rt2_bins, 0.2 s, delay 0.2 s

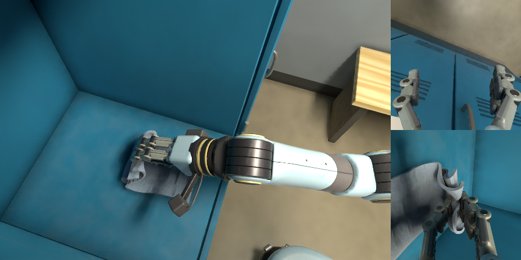R 618 -347 1072, 80 -28 -53, 51 -17 85, 7. L 501 241 879, 0 0 -100, 0 100 0, 104. Camera 540 -108 1636, -5 -46 -89, -100 4 3

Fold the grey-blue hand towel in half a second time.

0 124 129 128 126 126 128 245 128 128 128 128 128 128 0
